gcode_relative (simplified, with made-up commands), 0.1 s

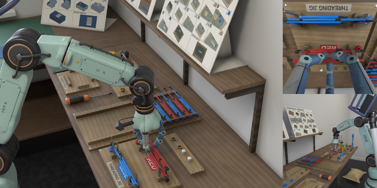R 453 -150 81, 6 2 -100, 49 87 5, 16, tips 0 -14 145, 12 5 145, -19 10 147. Base. Camera 73 -1149 952, 29 80 -53, 93 -36 -4

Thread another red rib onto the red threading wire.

G91 G1 X0.1 Y0.0 Z0.6 A0.0 B0.0 C0.0 S1.5
